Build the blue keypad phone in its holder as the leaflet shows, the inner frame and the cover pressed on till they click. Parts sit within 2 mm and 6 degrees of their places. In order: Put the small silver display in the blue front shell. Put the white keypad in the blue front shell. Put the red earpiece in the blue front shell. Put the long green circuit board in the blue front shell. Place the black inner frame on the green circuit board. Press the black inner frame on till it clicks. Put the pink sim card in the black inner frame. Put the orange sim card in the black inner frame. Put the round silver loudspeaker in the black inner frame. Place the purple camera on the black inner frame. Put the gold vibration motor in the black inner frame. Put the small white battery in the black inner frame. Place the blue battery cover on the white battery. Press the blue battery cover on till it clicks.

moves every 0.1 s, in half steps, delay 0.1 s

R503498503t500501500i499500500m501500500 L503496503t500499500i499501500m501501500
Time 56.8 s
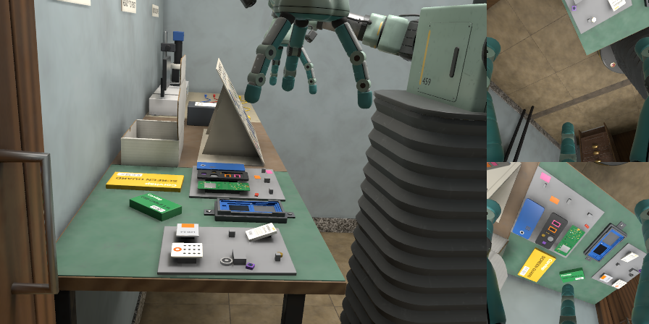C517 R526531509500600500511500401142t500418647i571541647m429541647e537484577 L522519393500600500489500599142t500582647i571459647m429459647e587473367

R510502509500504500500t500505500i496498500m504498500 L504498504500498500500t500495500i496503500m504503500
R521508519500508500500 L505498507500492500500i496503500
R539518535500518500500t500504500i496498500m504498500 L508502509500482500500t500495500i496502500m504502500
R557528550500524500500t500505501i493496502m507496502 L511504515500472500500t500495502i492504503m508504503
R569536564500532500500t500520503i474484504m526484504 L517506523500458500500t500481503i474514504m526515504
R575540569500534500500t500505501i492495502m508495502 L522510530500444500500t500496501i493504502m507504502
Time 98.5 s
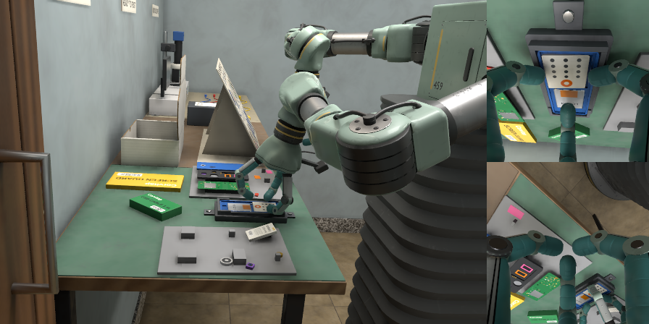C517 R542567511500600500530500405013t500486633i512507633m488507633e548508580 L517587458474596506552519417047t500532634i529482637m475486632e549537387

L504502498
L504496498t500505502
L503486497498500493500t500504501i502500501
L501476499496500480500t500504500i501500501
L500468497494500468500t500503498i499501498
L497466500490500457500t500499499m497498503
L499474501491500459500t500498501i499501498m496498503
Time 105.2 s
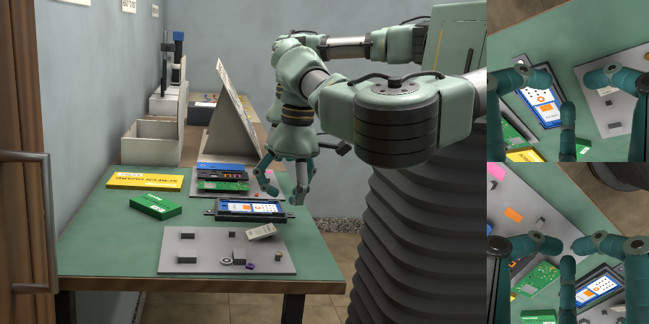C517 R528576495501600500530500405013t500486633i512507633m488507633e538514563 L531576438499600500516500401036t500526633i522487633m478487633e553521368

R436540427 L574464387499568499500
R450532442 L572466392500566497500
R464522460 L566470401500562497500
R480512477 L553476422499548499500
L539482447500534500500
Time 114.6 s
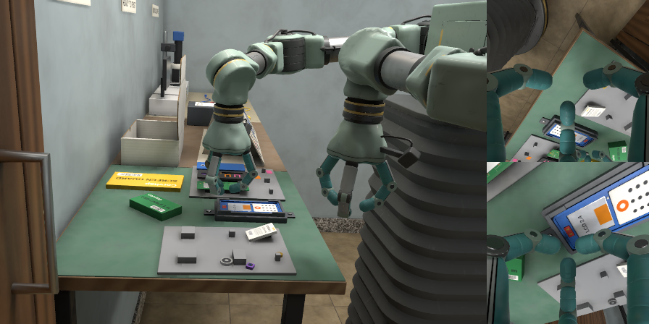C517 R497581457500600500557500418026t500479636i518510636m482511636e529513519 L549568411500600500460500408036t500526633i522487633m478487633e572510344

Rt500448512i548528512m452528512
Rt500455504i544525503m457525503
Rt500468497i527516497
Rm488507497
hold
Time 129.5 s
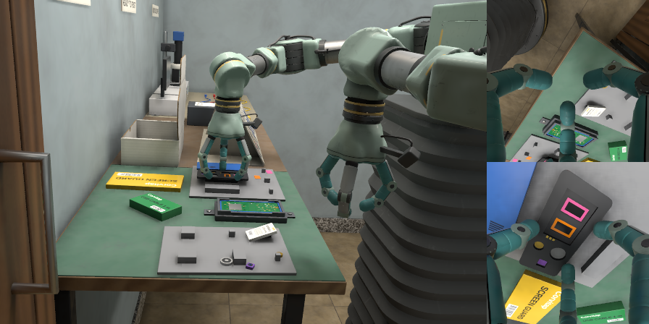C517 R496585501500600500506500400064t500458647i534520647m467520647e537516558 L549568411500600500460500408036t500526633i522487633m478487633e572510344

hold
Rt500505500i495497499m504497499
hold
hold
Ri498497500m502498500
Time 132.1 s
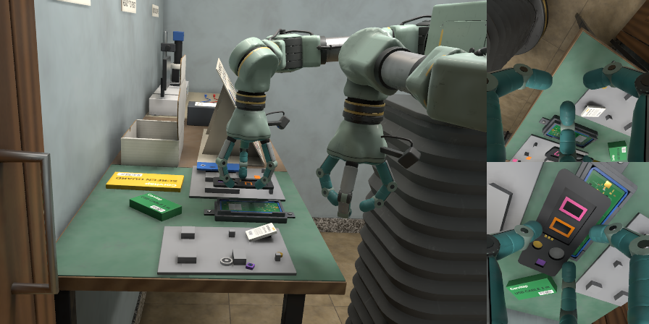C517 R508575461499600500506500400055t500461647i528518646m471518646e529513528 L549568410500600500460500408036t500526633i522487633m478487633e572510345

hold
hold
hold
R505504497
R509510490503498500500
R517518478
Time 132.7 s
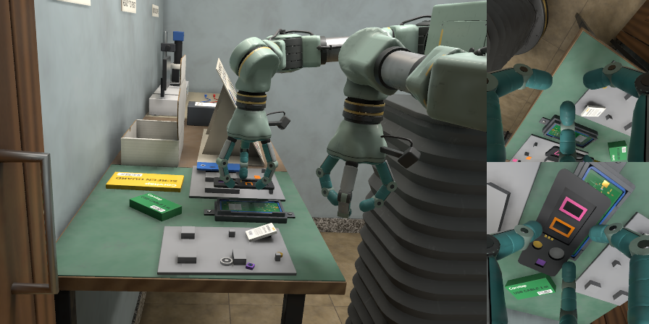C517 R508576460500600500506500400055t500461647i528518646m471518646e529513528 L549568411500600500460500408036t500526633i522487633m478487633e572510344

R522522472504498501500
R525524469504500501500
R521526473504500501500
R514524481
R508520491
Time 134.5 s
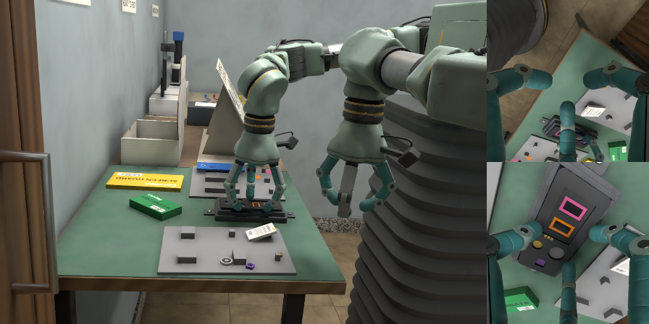C517 R512584454499600503507503400058t500460646i530518646m470518646e530518520 L549568411500600500460500408036t500526633i522487633m478487633e572510345

Rt500493500i510505501
Rt500496500i506503500
hold
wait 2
R503492503
R503486503t500504500i496498500m503498500
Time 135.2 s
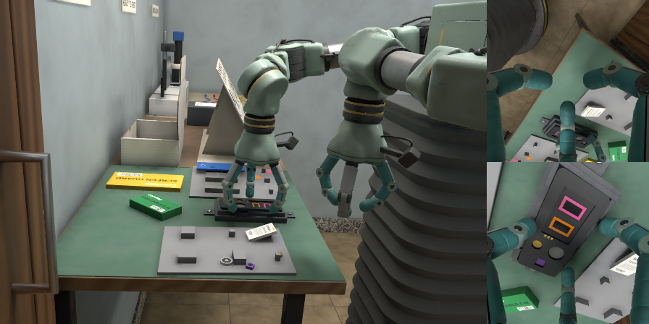C517 R512584454499600503507503400076t500454647i540523647m461523647e530518520 L549568411500600500460500408036t500526633i522487633m478487633e572510345

R503476503500502500500t500512500i490494500m510494500
R502470504500506500500t500512500i490494500m510494500
R502470507500516500500t500512500i489494500m510494500
R502474510499524501500t500511500i489494500m510494500
R501484511497534500500t500503499i496497499m504497499
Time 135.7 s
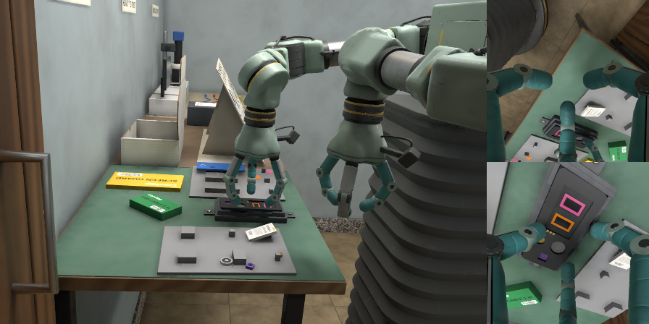C517 R512580454499600503503503400050t500468647i529517647m471517647e530516521 L549568411500600500460500408036t500526633i522487633m478487633e572510345

R502490513497540500500t500503500i498498500m502498500
R501496514497544500500t500502499i498499499m502499499
R501496514497544500500t500506499i494497498m506497498
R501498514497544500500t500501500i499500500m501500500
R502498513497542500500t500503499i496498499m504498499
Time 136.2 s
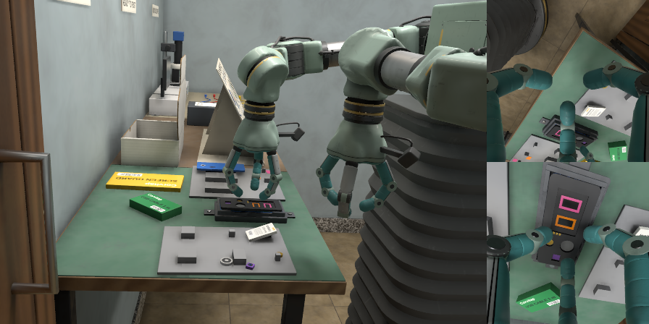C517 R512578457500600502475501403035t500475646i522513645m478513645e530518524 L549568411500600500460500408036t500526633i522487633m478487633e572510345

R502498510497534500500t500499501i501500501m500500501
R502498510497524500500t500501500i498499500m502499500
R502498507497514500500t500503500i497498499m503498499
Rt500501500i499499500m501499500
Rt500499501i501501501m499501501
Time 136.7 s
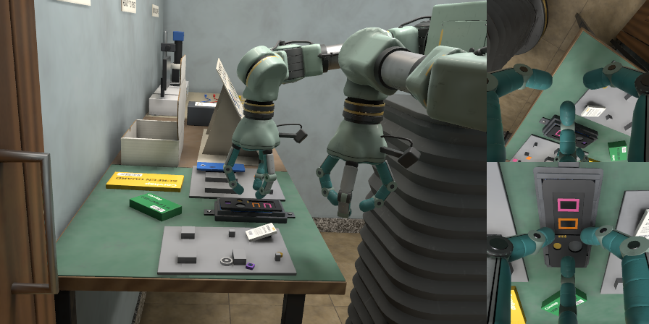C517 R512579458500600500456500410030t500477646i520511645m480511645e531520526 L549568411500600500460500408036t500526633i522487633m478487633e572510344

hold
hold
hold
R490498502500500497500
R476500503501500493500
R456502504502500489500
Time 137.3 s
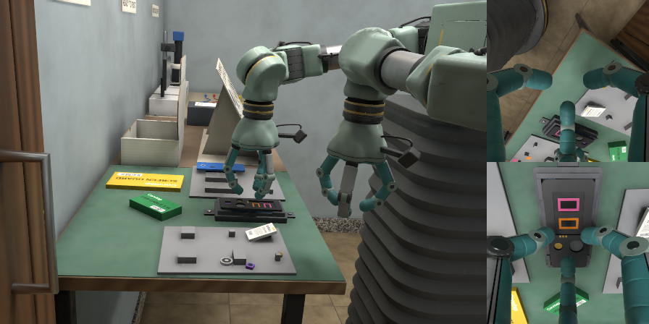C517 R510579458501600500456500410034t500475647i521513647m479513647e530520526 L549568411500600500460500408036t500526633i522487633m478487633e572510344

R445502505502500486500
R445502505501500487500
R452502503501500490500
R469506505500500494500
R485510502500500497500
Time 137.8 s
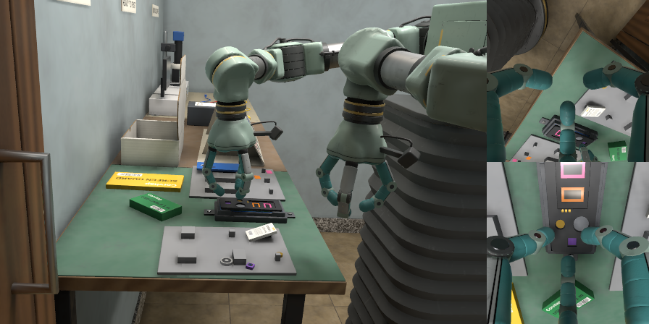C517 R501580458510600501457505410034t500475647i521513647m478513647e530518519 L549568410500600500460500408036t500526633i522487633m478487633e572510344

R497512503
R503514503
R503512503
R503510503
hold
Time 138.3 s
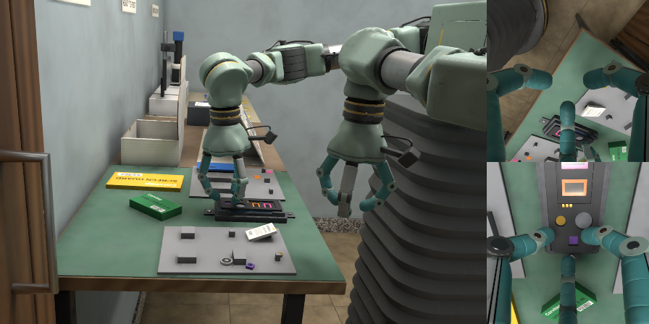C517 R500583459510599501456505410034t500475647i521513647m478513647e531519519 L549568411500600500460500408036t500526633i522487633m478487633e572510345

R506502502
hold
R509498502
hold
R507496504
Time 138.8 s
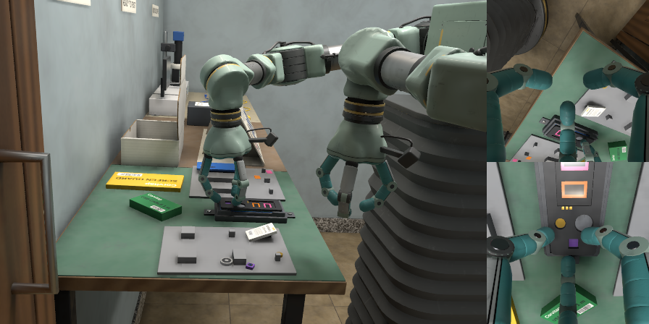C517 R501583459510599501457505410034t500475647i521513647m478513647e531520519 L549568411500600500460500408036t500526633i522487633m478487633e572510345

hold
hold
R503492503
R504488501
R510480501
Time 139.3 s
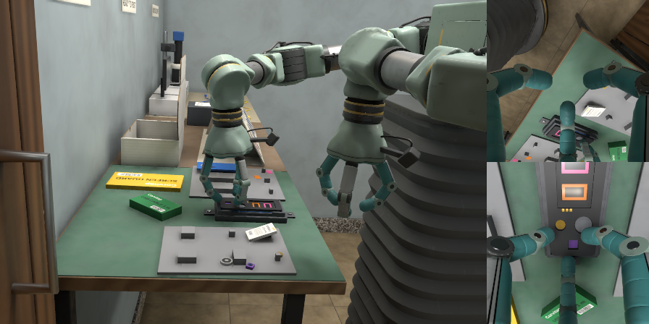C517 R501583459510599501457505410034t500475647i521513647m478513647e531519519 L549568411500600500460500408036t500526633i522487633m478487633e572510344

R520474502499500504500
R537474501499500510500
R552476501498500514500
R559484499500500516500
R554490500499500513500
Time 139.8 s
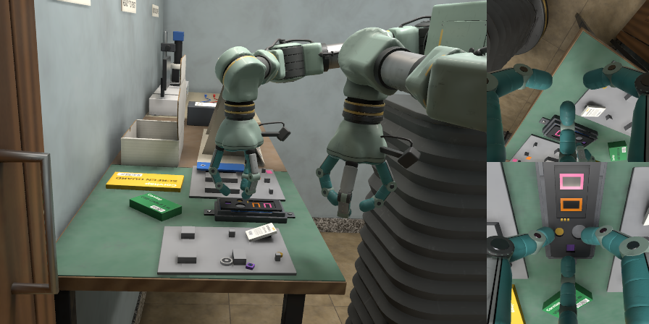C517 R507579458504600500456502410034t500475647i521513647m478513647e530519525 L549568411500600500460500408036t500526633i522487633m478487633e572510344

R538496499499500510500
hold
hold
hold
hold
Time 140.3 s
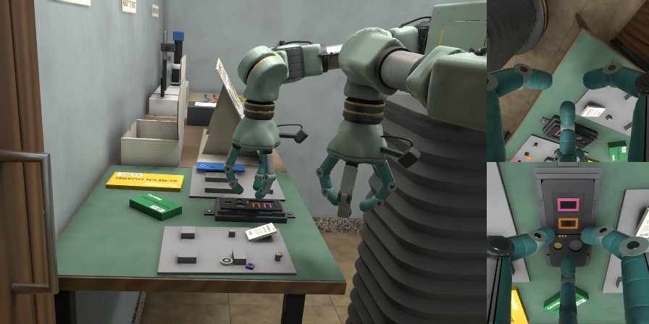C517 R512579458499600500456500410034t500475647i521513647m478513647e530519526 L549568411500600500460500408036t500526633i522487633m478487633e572510344

R503506503
R503514503
R503520503
R501522501
R501518501
R501516501
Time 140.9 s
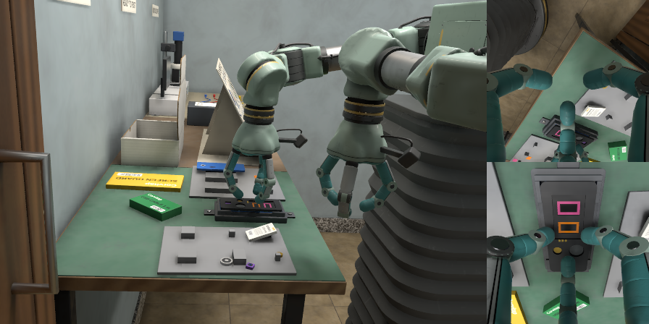C517 R512582458500600500456500410034t500475647i521513647m478513647e531522526 L549568411500600500460500408036t500526633i522487633m478487633e572510344

R501514501
R503512503
R503514503i501500500
R503518503501500499500
R503522503
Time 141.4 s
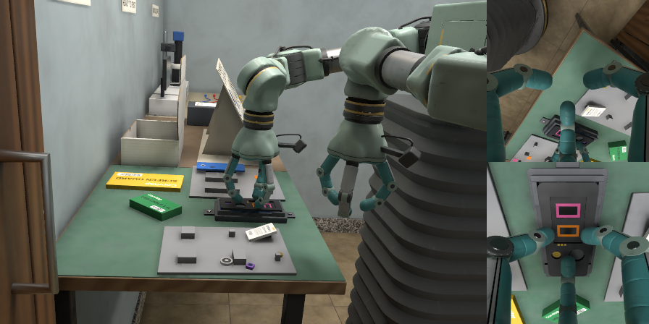C517 R512584458499600500456500410035t500475647i521513646m478513646e531523526 L549568411500600500460500408036t500526633i522487633m478487633e572510345

R503526503
R502530504
R502532504i501501501m499500501
R503532505i501501502
Rt500503499i497499500m503498499
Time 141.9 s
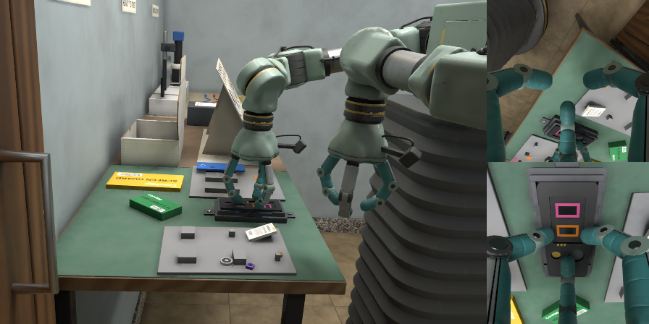C517 R512584458500600501456500410035t500474646i522512646m478513646e531523525 L549568411500600500460500408036t500526633i522487633m478487633e572511345

R503522505t500506498i495497498m506496498
R503512505
R502498504
R501482501t500504500
R503470500
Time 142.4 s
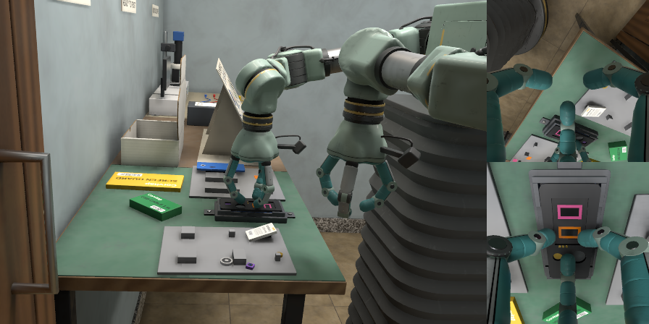C517 R512584458501600501456501410024t500479645i517510644m484509644e531523525 L549568411500600500460500408036t500526633i522487633m478487633e572511345

R504462501t500496502i505503503m494504503
R506466502
R503474503
hold
hold
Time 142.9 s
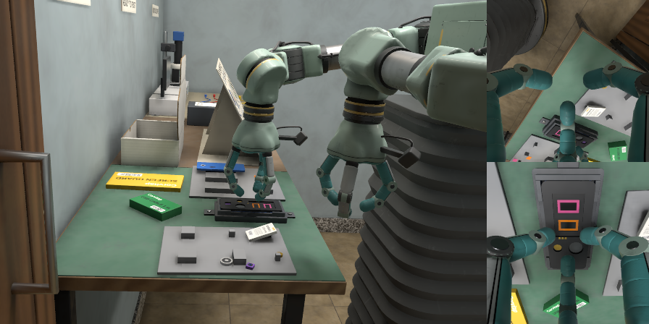C517 R512579458500600501456501410034t500475646i522512647m478513647e530519526 L549568411500600500460500408036t500526633i522487633m478487633e572510344

R501496501
hold
hold
Rt500499500
Rt500491503i507504503m493504503
Rt500473506i523513505m477513505
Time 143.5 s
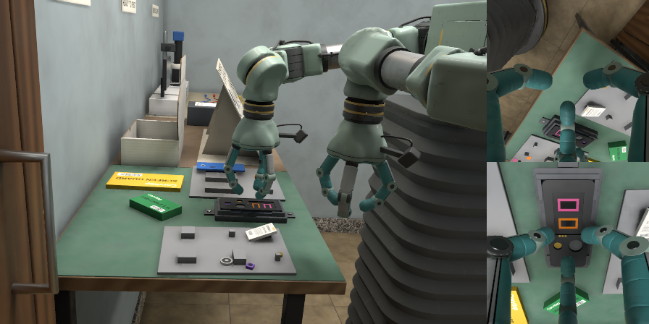C517 R512579458500600501456501410037t500473647i523513647m477513647e530519526 L549568411500600500460500408036t500526633i522487633m478487633e572510344

Rt500458503i539523502m461522502
Rt500454497i542524497m458524497
Rt500467495i530518495
hold
Rt500493498
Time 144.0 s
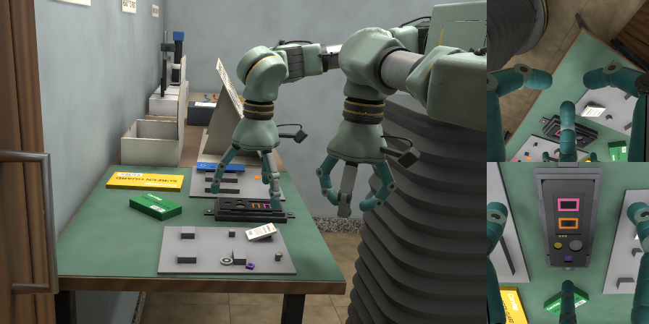C517 R512579458500600501456501410142t500419647i569540648m431540648e530519526 L549568411500600500460500408036t500526633i522487633m478487633e572510344

Rt500498499i502501499
Rt500505499i497498499m503499499
R502498504499498501500t500513500i490494500m510495500
R503498505499494501500t500513500i490494500m510494500
R503498511500488500500t500511500i490494500m509494500
